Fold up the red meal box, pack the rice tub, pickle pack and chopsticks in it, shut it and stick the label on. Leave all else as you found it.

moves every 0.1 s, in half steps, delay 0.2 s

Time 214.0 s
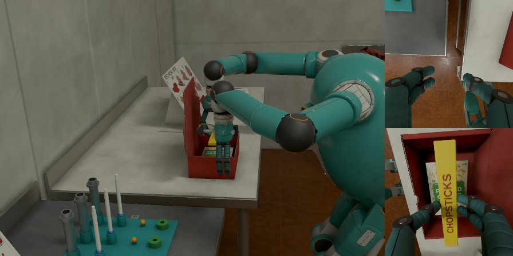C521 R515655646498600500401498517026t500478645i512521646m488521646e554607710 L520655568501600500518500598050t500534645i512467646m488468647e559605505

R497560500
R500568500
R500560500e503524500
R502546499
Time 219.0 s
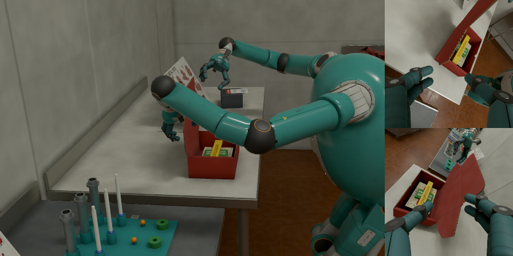C521 R513618690467541415420439501055t500463646i512535647m488536647e601620759 L488633595521575562586455524055t500537645i512465646m488464647e540615527

R476502499490500510500
hold
L503502500
hold
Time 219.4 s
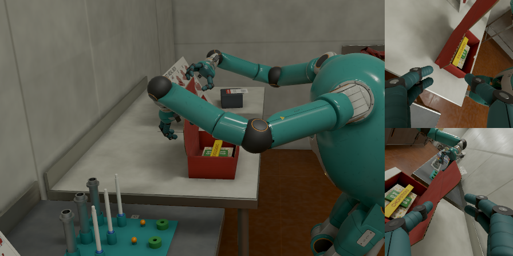C521 R501618691466521408431428509055t500463646i512535647m488536647e591634751 L488632596521575563587456523055t500537645i512465646m488464647e539615529

hold
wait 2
L499498498
hold
hold
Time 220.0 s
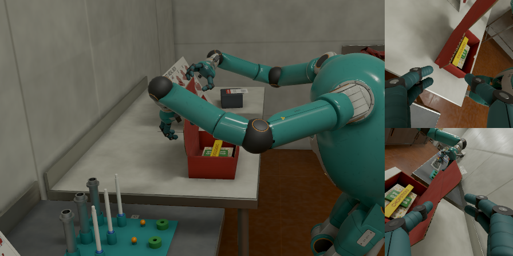C521 R501619691465521409431428510055t500463646i512535647m488536647e591634751 L488633596521575563587456523055t500537645i512465646m488464647e539615529

hold
R494502471501498504500e492498494
R490502441502496509500
R490504431504496512500
R494508435508496516500
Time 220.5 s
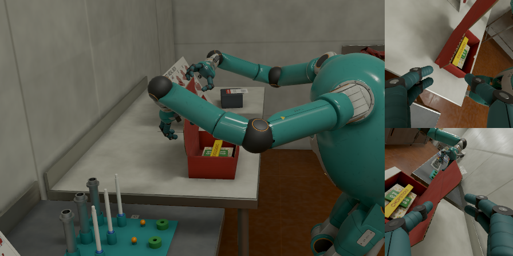C521 R501619689465521409432427509055t500463646i512535647m488536647e590634750 L488632596521575563587456523055t500537645i512465646m488464647e539615529

R506504454511494530500
R518506475514492543500
R525508490518490550500
R531508493520490553500e521518506
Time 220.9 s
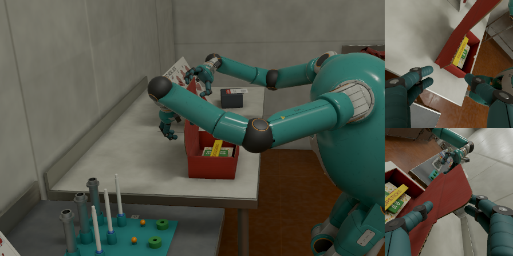C521 R500620676466521408443418502055t500463646i512535647m488536647e587636746 L488632595521575563587456523055t500537645i512465646m488464647e539615529

R537508495520490553500e530518512
R542508497520492553500
R542508497522492552500i500500499
R540510498523492554500i500499499
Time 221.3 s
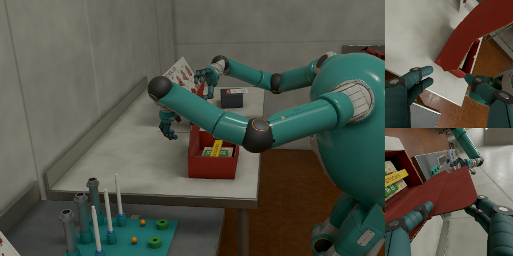C521 R507622674465521409479403486056t500463646i512536647m488536647e592641748 L488632595521575563587456523055t500537645i512465646m488464647e539615529

R533512499523492554500
R524512501523494554500i500498500
R515514503524494555500
R511516504526494557500i500497500e522520498
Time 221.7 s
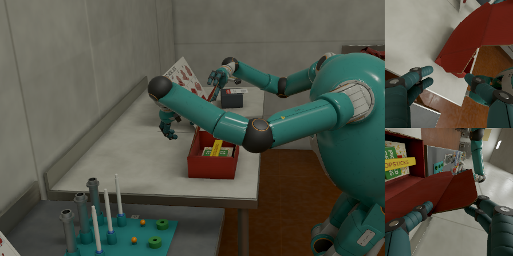C521 R515624673462521410519407470057t500463646i512538646m488536647e599647749 L488632595521575563587456523055t500537645i512465646m488464647e539615529

R504522505527496555500
R495528504525496549500
R485546504518496535500i500497500 L498500501
R475562505510498515500t500496500
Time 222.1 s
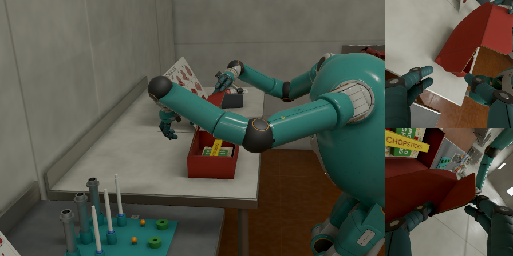C521 R518627673457521412555429456054t500465645i512537647m488536647e604652748 L488632595521575563587456523055t500537645i512465646m488464647e539615529

R470570504497502490500t500495500i500495500
R470566504486506473500
R481544502489506478500i500493500
R493512501498502494500t500496501
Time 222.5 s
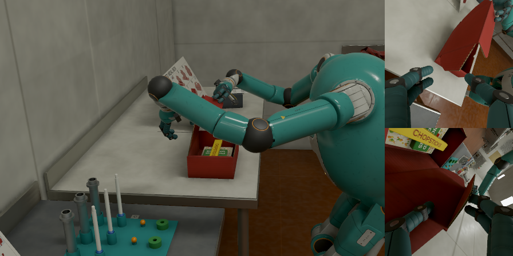C521 R514638674455521413563439453055t500465645i512539647m488536647e605658744 L488632596521575563587456523055t500537645i512465646m488464647e539615529

R501464502506498511500t500503500i500497499m500497499
R504426505510496515500t500509499i500496499m500494499
R498420510498500491500t500514498i500493499m500491499
R491438515481506461500t500499500i500499500m500501500e478450523
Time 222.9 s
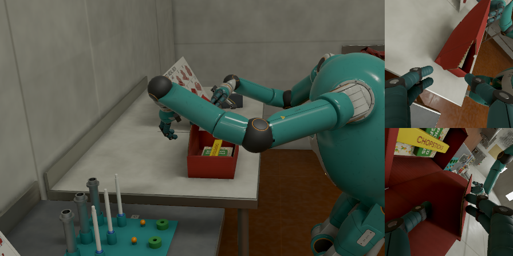C521 R512640675455520413559434454059t500461646i512537647m488537647e604659743 L488632596521575563587456523055t500537645i512465646m488464647e539615529

R491450530475508451500m500503501
R495458551475508453500i500503500
R503470583478508461500i500502500
R508484607486504470500
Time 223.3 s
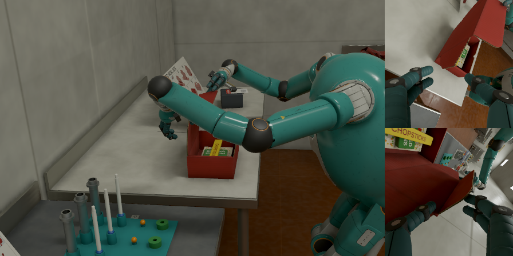C521 R511625679456521413543420459050t500466645i512534646m488534646e599649748 L488632596521575563587456523055t500537645i512465646m488464647e539615529

R506498599502490483500
R500510572517476496500
R492520540533462512500
R488528517546450522500
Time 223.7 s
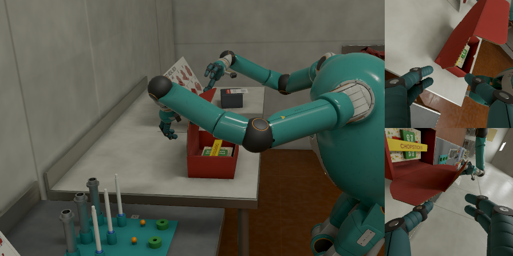C521 R511621696458522412523409466055t500463645i512536646m488536647e601642752 L488632596521575563587456523055t500537645i512465646m488464647e539615529

R488530507553446527500
R489530509553446527500
R489532509553446527500e442434473
R489528506549450525500e458436480
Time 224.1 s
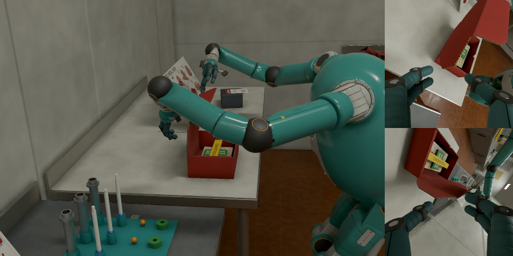C521 R510627705486547413548427452056t500463645i512536646m488536647e586631748 L488632596521575563587456523055t500537645i512465646m488464647e539615529

R494516505531470516500e478460489
hold
hold
R500502500500500500500
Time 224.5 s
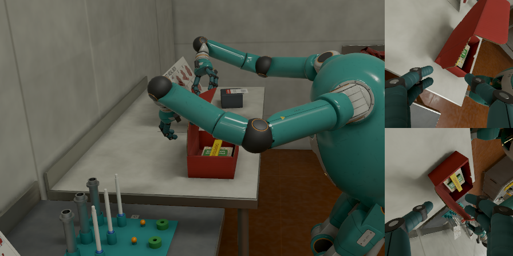C521 R509633707502571430574452453056t500463645i512536646m488536647e576619743 L488632596521575563587456523055t500537645i512465646m488464647e539615529

hold
R500500500
R499502496t500504500i500496500m500495499 L501504504t500496500i500504500m500504500
R490518475t500508500i500493500m500493499 L503518529500502500500t500493500i500507500m500507500
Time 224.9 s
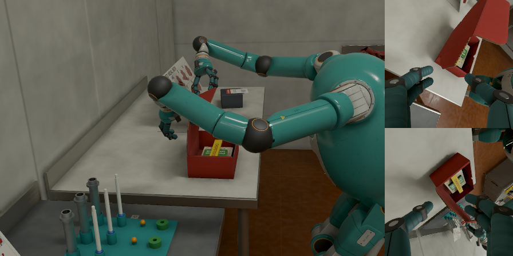C521 R509633707502573431575453453056t500463645i512536646m488536647e576619743 L488632596521575563587456523055t500537645i512465646m488464647e539615529

R484536451t500507499i500494499m500494499 L503534554500506500500t500493499i500505499m500506499
R479544442500498500500t500502500i500498500m500498500 L502542566500508500500t500498500i500502500m500503500
R480540444500502500500t500504500i500495500m500496500 L502540563498502501500t500496500i500504500m500505500
R491524458502524496500t500504501 L506528542496480495500t500496501
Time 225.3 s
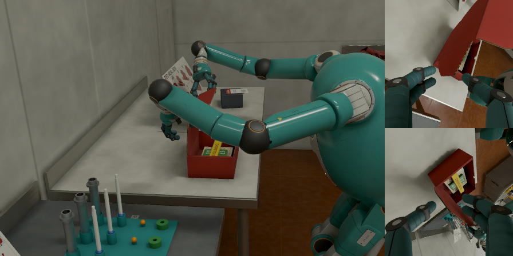C521 R507637702502573431575453453045t500469645i512531646m488531646e575622741 L488636602523575562587456521045t500531645i512469646m488469647e538617532

R503508475504548489500m500496500 L509514521492454491500i500504500
R510498484505560483500t500505499i500497500m500497500 L512504508491438489500t500494499i500504499m500505499
R513500487502564483500t500515495i500489497m500488497e550504542 L514502504493434488500t500484495i500512497m500513497
R515502487500568490500t500504499i500498500m500499500 L515504503497432490500t500497499i500501500m500502500
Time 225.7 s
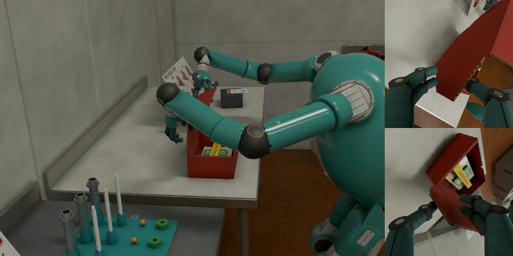C521 R504643692491574434560451437036t500473646i512526646m488527646e577627742 L489642612513577563579454540036t500527646i512473646m488474647e538621533

R521502485496568495500t500497501i500501501 L520504502501430494500t500503501i500499501m500498501
R525500483494568499500m500503502 L525502503505428496500t500508503m500494502
R524502478494568499500t500494502 L528504503506428498500t500507502
R518502475494568499500i500501500m500501501 L526504507506430498500m500497500
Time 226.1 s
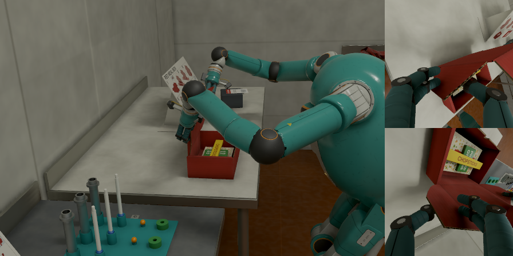C521 R508643690464575445519448417031t500476645i512523646m488525646e589628751 L493643612484577561546451574030t500523645i512476646m488477646e545620521

R514502473494570499500 L524504514506430498500t500501500
R513504471494570499500 L521502516506428498500t500499500
R508502472493564501500t500501500m500499500 L520500515506432501500
R505500483494540499500 L510500510504458502500t500498499m500501500
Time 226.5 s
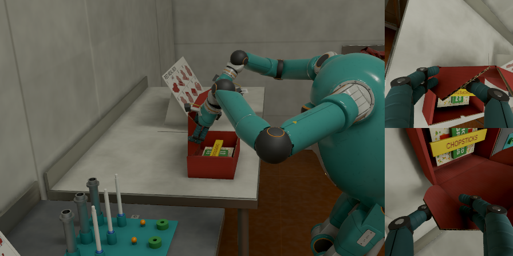C521 R511643685440573468476445420038t500471646i512525647m488526647e595627755 L498643614455575548502447585037t500528646i512475646m488473647e548617516

R501500494497516500500t500503499 Lm500502500
R499500498 Lt500498499m500503500
Rt500504499m500498500 Lm500504500
Rt500504499m500498499 L500500500t500496499i500501500m500503499
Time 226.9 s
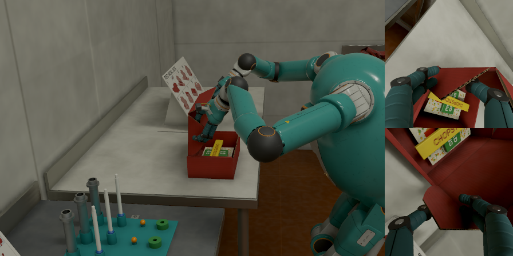C521 R512644682433571481458442430038t500471646i512525647m488526647e590628752 L500643616444574537482445581037t500527646i512475646m488472647e544619522

L500500500502498499500t500493498i500504499m500505498
Rt500505499m500497499 Lt500491498i500506499m500507498
R499498498
Rt500505499 Lm500506499
Rm500496499 Lt500496499i500501500m500505499
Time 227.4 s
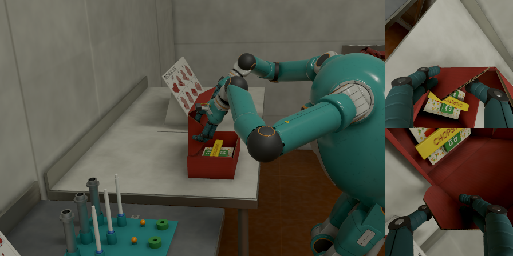C521 R512644682433572481458442430037t500472646i512525647m488527647e590628751 L500643616444574537481445581033t500526645i512478646m488473646e544619522

Lt500498499i500499500m500504499
Rt500505499 Lt500499500i500498501m500503500
R501498507501486502500t500495499i500509500m500505499 L498500494498514501500t500499500i500499500m500501500
R500498518504458502500t500484499i500517500m500516499 L493498488495542504500t500499500i500501500m500499500
R499498527507440505500t500481499m500519499e550488529 L490496482494560505500t500501500i500499500m500498500
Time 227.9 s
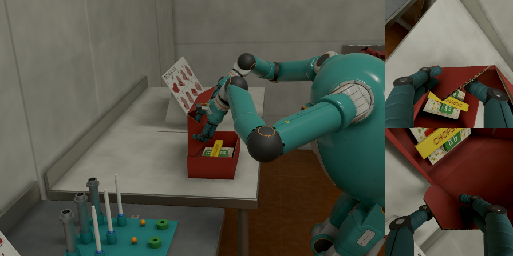C521 R512643682433572480459442429035t500473646i512525647m488526647e589628751 L500643616445574538482445582031t500525645i512480646m488474646e544619522

R500496528508434506500t500483499m500516500e540492521 L489494480495566507500t500502500i500498500m500497500
R508490532507444505500m500506500 L496486473498556507500t500504500i500496500m500496500
R524478539504462505500t500499501m500500501 L510476458498540504500t500508500i500489500m500492500
R544468544503476503500t500503501 L525468446497524503500t500516500i500481501m500482500
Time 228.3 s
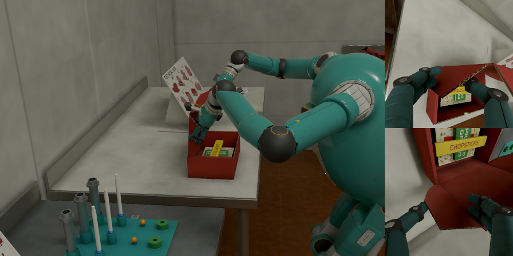C521 R512643686443572460490446417068t500456645i512540647m488542646e598626757 L498643613459574553516449584033t500526645i512479646m488472647e550616514

R555460548501488502500m500498500 L538460438498512501500i500482501m500486500
R541468544490508498500 L525466446507492496500m500493500
R508482532477536493500 L498482466522462489500
R481496524465558492500 L475496482535442482500m500502500
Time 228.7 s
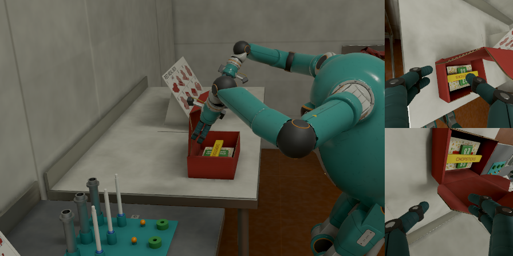C521 R521635697450571451508447416069t500456645i512542647m488543647e609620762 L504635600468574560533450580064t500540645i512462647m488457647e560609504

R468500518460568492500 L467500488539434481500t500501500
R466500515457570491500 L464500491539430481500
R466500515457572491500 L464502491540430480500
R466500512457572491500 L464502493540430480500
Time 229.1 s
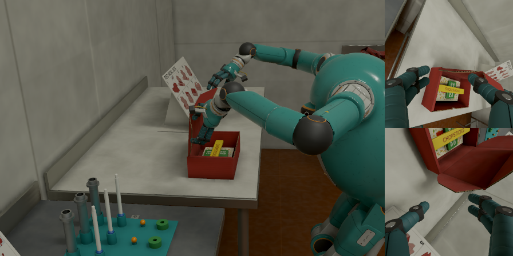C521 R517634702434562458472427438068t500456646i512542647m488542646e617618764 L498633596451563560492429570067t500543645i512459647m488458647e568604499

R464498509457572491500 L463500496540428480500
R459500494467556494500 L465500513533444486500
R451500468483528498500 L464500542516472495500
R458500462 L472500548
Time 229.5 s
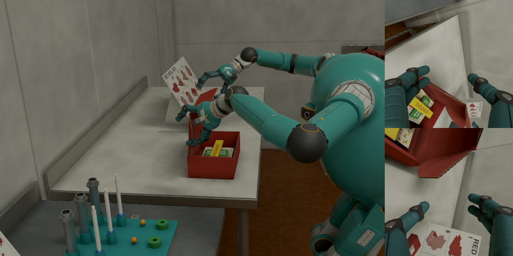C521 R509633705420556478446417485068t500456646i512542647m488542646e613623763 L490633595432556547454417532068t500543645i512459647m488458647e565610500

R481500480 L487500526500498500500
hold
hold
R500500500 L501500502
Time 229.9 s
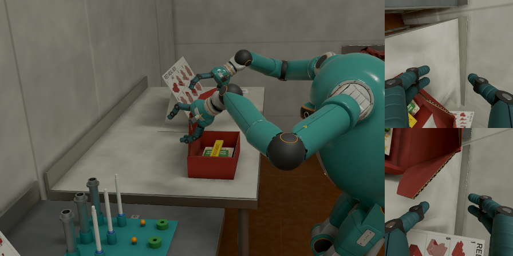C521 R502633699419555482445417493068t500456646i512542647m488542646e601628757 L485633602429555544450417525068t500543645i512459647m488458647e555619509

R497502497 L492500506499504498500
R500500490 L481500515497512500500
R503500485 L481500521497514500500
R503500485 L494502521497508500500
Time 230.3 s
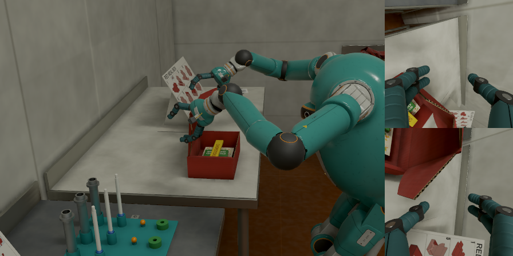C521 R502633699419555482445417493068t500456646i512542647m488542646e601629757 L484633603430556545451417526068t500543645i512459647m488458647e555619509

R501502486502498499500 L511500517500500500500
R503502485 L523502509503492500500
R509502482500502500500 L531506506504486499500
R520504484497508500500 L535508508504484499500
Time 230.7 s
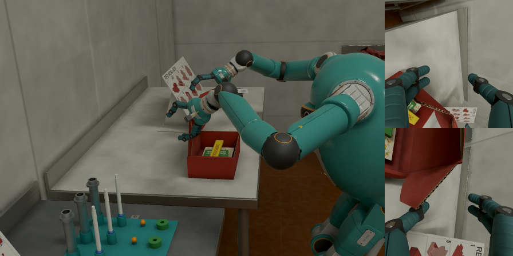C521 R503634696419556481445417492068t500456646i512542647m488542646e599629756 L484633607432556547452417529068t500543645i512459647m488458647e552620512

R525506483496514501500 L534508511504484499500
R526506479496516501500t500501500 L534508513503486500500
R523508474494516499500 L531506519501486502500
R517506470494518499500 L525504524498488501500
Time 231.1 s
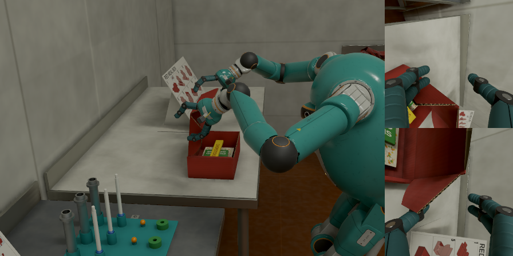C521 R507635692418555486445417498068t500456646i512542647m488542646e597631755 L491635608427555541448417521068t500543645i512459647m488458647e551622513

R509504467493518498500 L521502529497488500500
R504500463492518496500 L517500533494488499500
R500500472495516497500 L510500528
L504500515497496500500
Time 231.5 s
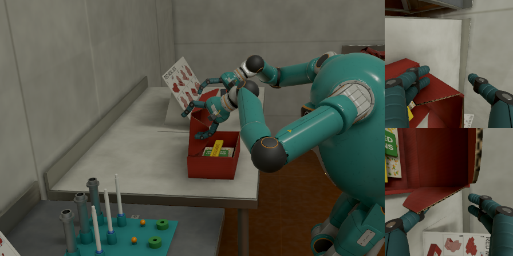C521 R510636686417555494444417509067t500457645i512542647m488542646e591635750 L497635613424555534447417517068t500543645i512459647m488458647e546626521

R499500496
hold
L500500500
R500500497499496493500 L501502502498504491500m500499500
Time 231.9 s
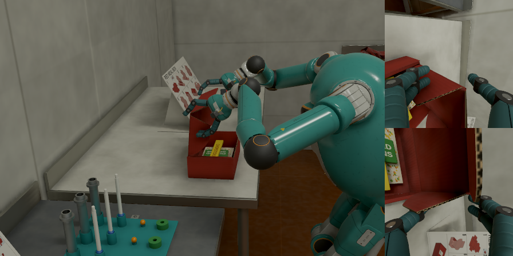C521 R510636683417556498444418513067t500457645i512542647m488542646e585636746 L498635616423556530447417517067t500543645i512459647m488459647e542626527

R498504491496486473500 L501506507493514469500
R494504487490478456500t500499500 L500508513489522452500
R492504484488476450500 L503508516487524446500
R497504484489474458500 L508508516492528452500
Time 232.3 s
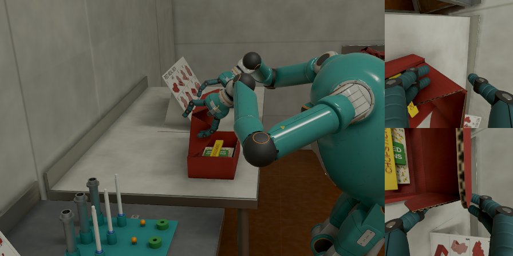C521 R510637682426567491433427510068t500457646i512542647m488542646e584634746 L498637617434568533437427524067t500543645i512458647m488458647e541625528

R506504485485470479500 L516506513504530471500
R515506487480468504500 L521508506518532490500
R524510491476468522500t500501500 L527510501532532508500
R528512493477464532500 L530512499539536520500
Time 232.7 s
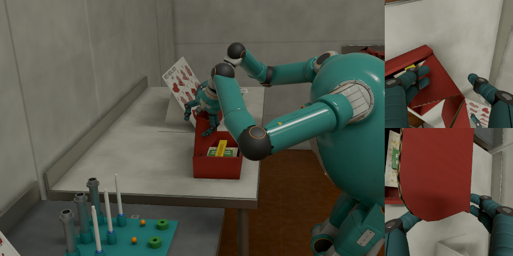C521 R510638679447581474416445501069t500456645i512542647m488542646e580631744 L500639620462584539425447540068t500543645i512458647m488458647e539621531

R528516493481460534500 L530516499537540527500
R528520493487456531500 L530520499530546527500
R526526491490454532500 L530526499526548528500m500500499
R525532493494452531500 L527530498521550529500
